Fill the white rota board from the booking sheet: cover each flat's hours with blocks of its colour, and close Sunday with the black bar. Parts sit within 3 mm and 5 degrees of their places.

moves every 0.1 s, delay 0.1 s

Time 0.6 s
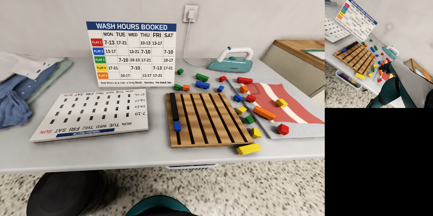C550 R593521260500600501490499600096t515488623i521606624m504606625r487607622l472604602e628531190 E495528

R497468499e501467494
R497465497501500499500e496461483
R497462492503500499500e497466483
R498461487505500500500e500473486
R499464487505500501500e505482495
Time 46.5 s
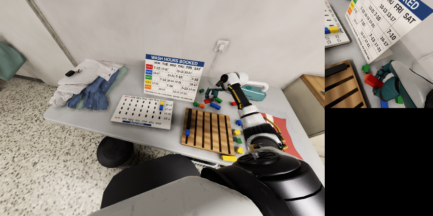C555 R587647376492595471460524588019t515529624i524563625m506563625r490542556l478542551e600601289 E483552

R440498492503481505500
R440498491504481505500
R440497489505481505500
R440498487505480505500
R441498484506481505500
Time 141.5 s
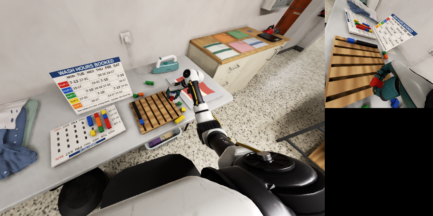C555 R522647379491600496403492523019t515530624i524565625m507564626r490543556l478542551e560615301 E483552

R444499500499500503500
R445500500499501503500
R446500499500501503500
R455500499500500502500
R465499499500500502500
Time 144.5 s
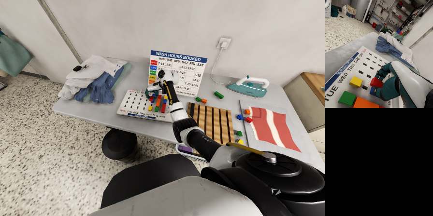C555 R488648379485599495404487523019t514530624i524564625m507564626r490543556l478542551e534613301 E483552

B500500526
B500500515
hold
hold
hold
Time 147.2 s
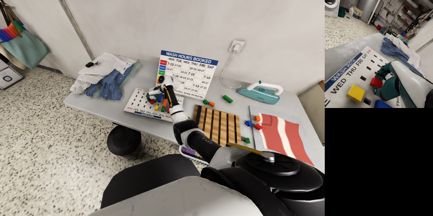C555 R489657380487599498403488523019t515530624i524564625m507564626r490543556l478542551e533614300 E483552

R496502498502500492500
R498504498501500495500
R498504499
R498504499
hold
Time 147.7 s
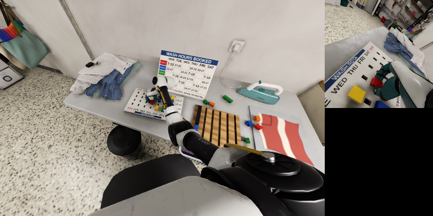C555 R488659379499600501403499523019t515530624i524564625m507564626r490543556l478542551e528614299 E483552

hold
hold
Rt501511497i499495499m499494498
R500498499t500502500i500499500m500499500
R500497499t500498500i500502500m500502500
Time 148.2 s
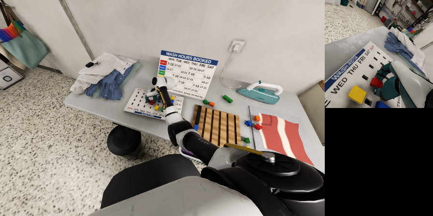C555 R488660379500600501403499523019t515530625i524565625m506564626r490543556l478542551e527614299 E483552

R500495499t500496500i500504500m500504500
R501486499500501500500t500492500i500507500m500507500r500499501l500499501
R504476499500503500500i500507500m500506499r500499502
R516472499500509500500t500496499i500502500r500498506l501498505
R530476498500515500500m500501500r500499504l501499504
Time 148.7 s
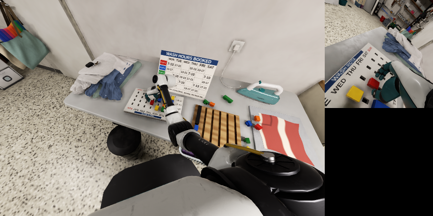C555 R489655379500600502403499524033t515523625i524572625m507571626r490542557l478541551e528614298 E483552

R540484498500519500500r500498507l501498504
R542491499500521500500m500499500r500499505l500499504
R542497499499521500500l500500504
R542499499500521500500r500500502
R542500499500521500500
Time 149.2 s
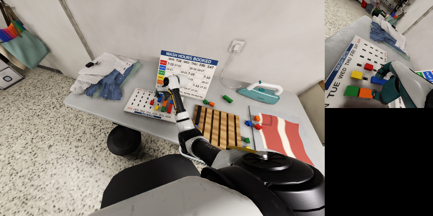C555 R509649379500600501417499556034t515522624i524571625m507571625r490540565l478539559e539621293 E483552

R542500499500521500500
R542500499500520500500
R543500499500521499500
R543500499500521499500
R542500499500521500500
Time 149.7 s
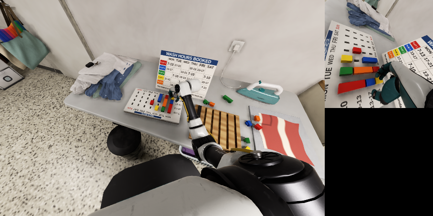C555 R530650380500600501442499582034t515522624i524571625m507571625r490540566l478539559e555625286 E483552

R542499499500521500500
R542500499500521500500
R542499499500521500500
R542500499500520500500
R542500499500520499500
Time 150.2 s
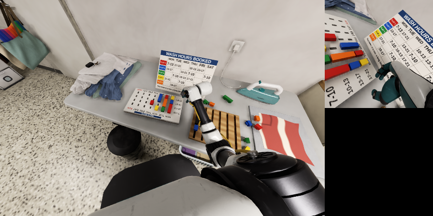C555 R551650380500600501475499597034t515522624i524571625m507571625r490540566l478539559e570624281 E483552

R542500499500521499500
R542499499500521500500
R542500498500521500500
R542500499500521500500
R542500499500521499500
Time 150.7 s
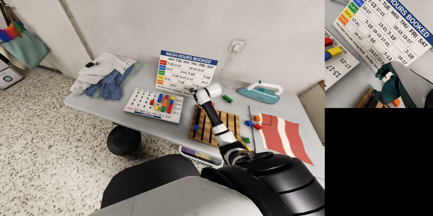C555 R572651380500600501510499599034t515522624i524571625m507571625r490540566l478539559e583621278 E483552

R542499499500521499500
R542499499500521500500
R542499499500521500500
R540499499500520500500
R534499499500517499500
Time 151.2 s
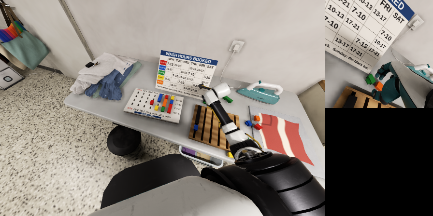C555 R594652380500600500545500589034t515522624i524571625m507571625r490540566l478539559e592615278 E483552

R526499499500513499500
R514499499
R505498499500503500500
hold
hold
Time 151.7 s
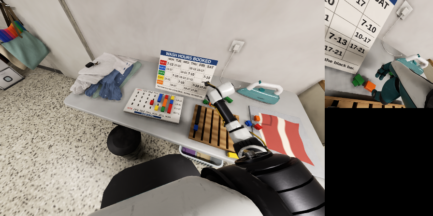C555 R603652380500600500558500581034t515522624i524571625m507571625r490540566l478539559e595613279 E483552

hold
hold
hold
R498499500
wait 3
R499507499
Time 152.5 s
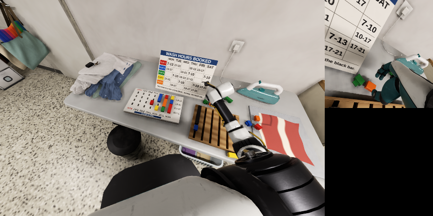C555 R602652380500600500558500581034t515522624i524571625m507571625r490540566l478539559e594613279 E483552

R499516499
R499521499
R499520499
R500516499
R499512499
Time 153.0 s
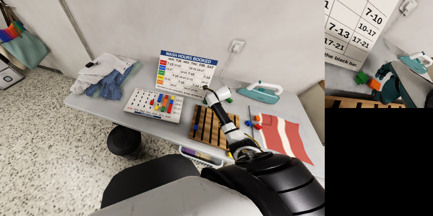C555 R602661380500600500558500581034t515522624i524571625m507571625r490540566l478539559e591615279 E483552

R499505499
R499501499
hold
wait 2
Rt500504500i500495500m500495500
hold
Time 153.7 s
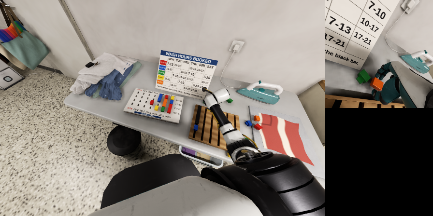C555 R602663380500600500558500581034t515522624i524571625m507571625r490540566l478539559e589617279 E483552

Ri500495500m500495500
Rt500503500i500495500m500495500
Ri500495500m500495500
Rt500503500i500495500m500495500
Rt500499500i500499500m499500500
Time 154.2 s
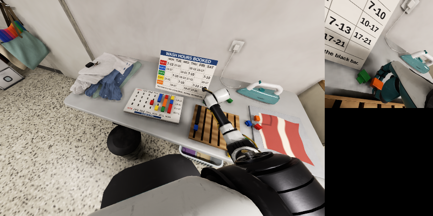C555 R602663380500600500558500581022t515526624i524563625m507564625r490540566l478539559e589617279 E483552

Rt501506499i499498499m499498499r500500499
Rt501513497i499495498m499495498r500500497l501500497
Rt502517496i499493498m500492497
Ri499492498r500500497
Rt501516496i498491498m500491497r500500497l501501498
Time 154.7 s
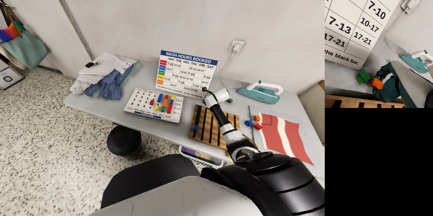C555 R602663380500600500558500581019t515528624i524562625m506562625r490540563l479539557e589617279 E483552

Ri498491497l501501498
Rr500500497l500500498
Rr500501497l500500498
R499496499
R499486499t501517495r500501498l500501498
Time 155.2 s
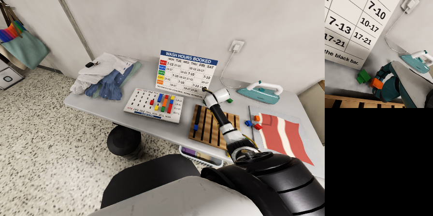C555 R602663380500600500558500581019t515527624i523561625m506561625r490540559l479540554e589617279 E483552

R497474499500498500500
R487466500500493500500r500501498l500501498
R474466501501487500500
R464474502501483500500
R460483503502480500500r499501499
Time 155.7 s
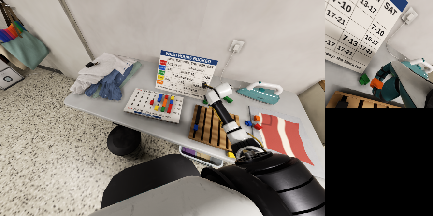C555 R596651381500600501548499588019t515528624i523561625m506562625r490542557l478541551e593614278 E483552

R458492503502480501500
R458496503502479501500
R458497503501480501500
R459497503502479501500
R458497503502479501500
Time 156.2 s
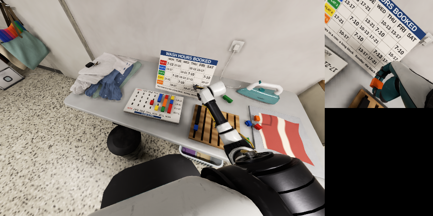C555 R576648382499600503516497599019t515528624i523561625m506562625r489542556l478541551e587618279 E483552

R459498502502479501500
R458497502501480501500
R459498502501480501500
R458498503502480502500
R459498503502480502500
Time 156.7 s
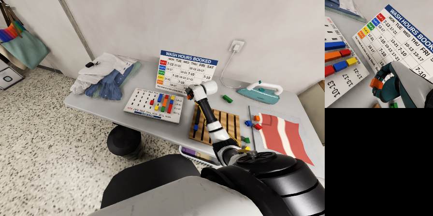C555 R557648384496600505483495598019t515528624i523561625m506562625r489542556l478541551e576622281 E483552

R459497503501480502500
R459497502501479502500
R459497502501479502500
R459497503501480502500
R459498503501480502500
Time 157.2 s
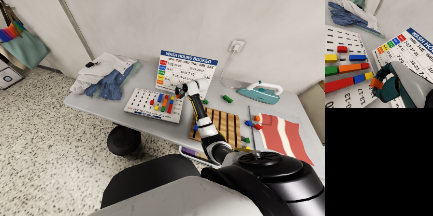C555 R537648385491600505451492587019t515528624i523561625m506562625r489542556l478541551e565623287 E483552

R459498503501480502500
R459497503500479502500i499493498r500501500
R459497503500480502500
R459497502500480502500
R459498502501480502500
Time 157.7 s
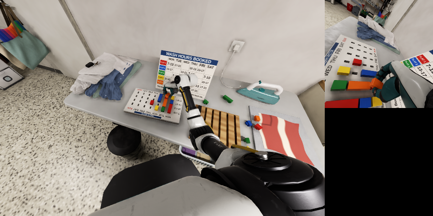C555 R515648387487599501422489562019t515528624i523562625m506562625r490543556l478541551e552619296 E483552

R460497503500480502500
R461498503500480502500
R464499503500482501500
R468502502500485501500
R476506501500489501500
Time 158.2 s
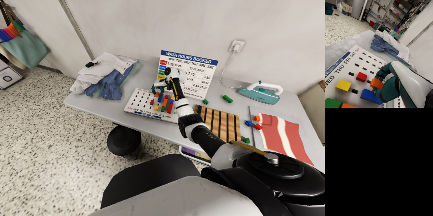C555 R496648388485599496407487533019t515528624i523562625m506562625r490543556l478541551e539610306 E483552

R484509500500492501500
R492512499
R497512499
R499508498
hold
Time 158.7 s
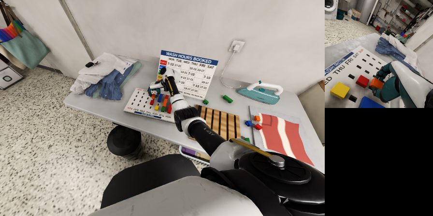C555 R490654389484599494404486524019t515528624i523562625m506562625r490543556l478541551e534604310 E483552

hold
hold
hold
R500500499
R499503499
R499504499500499499500
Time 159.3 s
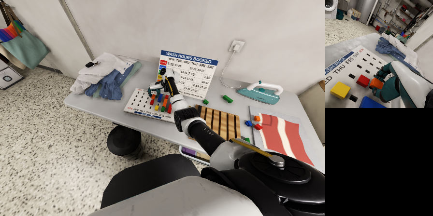C555 R490655389484599494404486524019t515528624i523562625m506562625r490543556l478541551e533604310 E483552

R499505499
R499503500
R500503499
R501501500501500498500
R503500500502501496500
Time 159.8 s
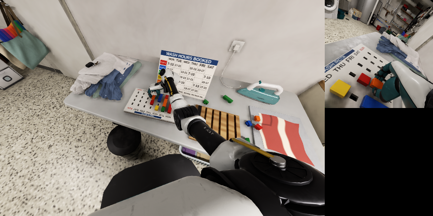C555 R490657389485599494404487523019t515528624i523562625m506562625r490543556l478541551e533603311 E483552

R501499499503501492500
R498501498504501489500t500516495i500493498
R496502498504500489500
R496504498502500492500
R498505498
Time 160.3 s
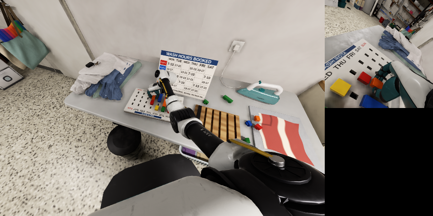C555 R490658389499600499403499524019t515528624i525562625m506562626r490543556l478541551e529604310 E483552

R499506499
R499503499
hold
hold
R499498499t500511497i499495498m499494497
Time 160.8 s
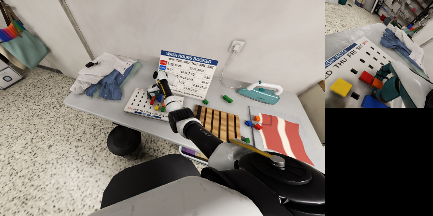C555 R490660389501600499403501524019t515528624i525562625m506562626r490543556l478541551e527604309 E483552

Rt500503499i500499499m500498499
R499497499t500499500i500501500m500501500
R500495499t500497500i500504500m500504500
R500486499t500496500i500505500m500505500
R504477498500501500500
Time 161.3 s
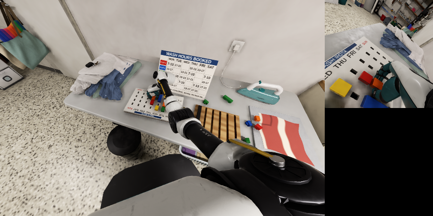C555 R490659389501600499403501524024t515525624i525564625m506565626r490543556l478541551e527604309 E483552

R517472498500503500500t500499500i500505500m500505500r500499502l500499502
R533473498500506500500t500501500i499503500m500503500r500500504l500499503
R547480498500509500500r500499504l501497504
R553489497500511500500r500498507l501499505
R556496497500511500500
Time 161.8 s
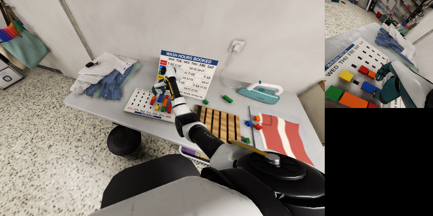C555 R504649389500600500406501533031t515524624i524570625m506570626r490542560l478539555e535609306 E483552

R556499497500511500500r500499504l500501503
R555499498500511500500r500500502l500500502
R556500497500511500500
R556500497500511500500
R556500497500511500500
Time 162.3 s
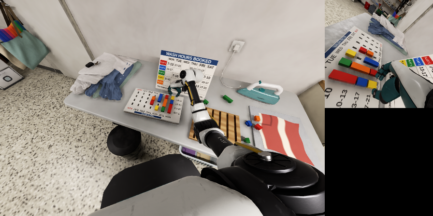C555 R529649388500600500413500549031t515524624i524570625m506570626r490540566l478539559e556615301 E483552

R556500498500511500500
R556500498500511500500
R556500497500511500500
R555499497501511500500
R555499497501511500500
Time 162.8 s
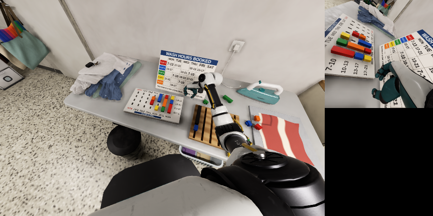C555 R559650388500600500425500566031t515524624i524570625m506570626r490540566l478539559e579612296 E483552

R555500497501511499500
R556500497500511499500
R554500497500510500500
R545499498500509500500
R534499498501507500500
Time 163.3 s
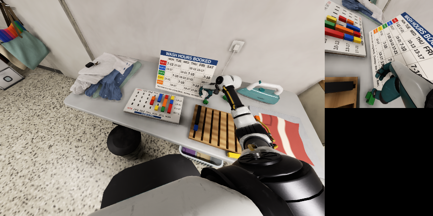C555 R586650387500600500438500578031t515524624i524570625m506570626r490540566l478539559e596604290 E483552

R518499498
hold
hold
hold
R499506499499500500500t500504500i500496500m500494499
R499515499499501500500
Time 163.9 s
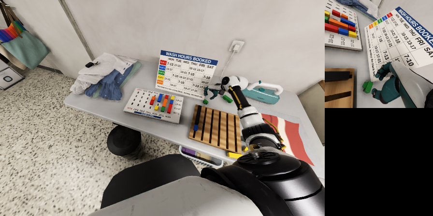C555 R593651387500600501441499581031t515524624i524570625m506570626r490540566l478539559e601601289 E483552

R498521499i500496500m500495500
R499520499t500503500i500496500m500496500
R499514499i500496500m500496500
R499509498t500503500i500496500m500495500
R499504498t500503500i500496500m500496500
